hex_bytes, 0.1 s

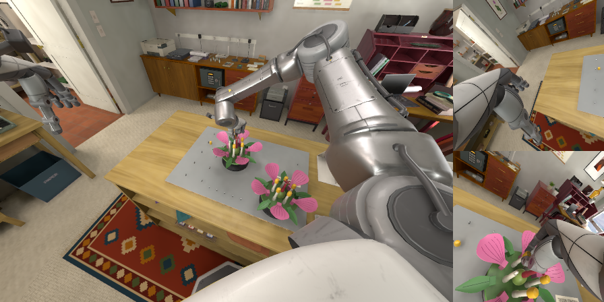R 45 525 594, 0 100 4, 59 -3 81, 1, tips 17 40 134, 17 64 135, 7 49 67, -11 47 60. L -397 212 322, 0 100 0, 42 0 -91, 104, tips 9 10 133, 25 -112 135, 6 -113 135, -11 -113 131. Base. Head -25 47. Camera 695, 0 73 68, 100 0 0

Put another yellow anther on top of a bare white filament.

8008017E7800800800FFF7E674D85A7DA8B385A800800800800800800800800800800800800000800800800800800800800800800800800800800800800800800
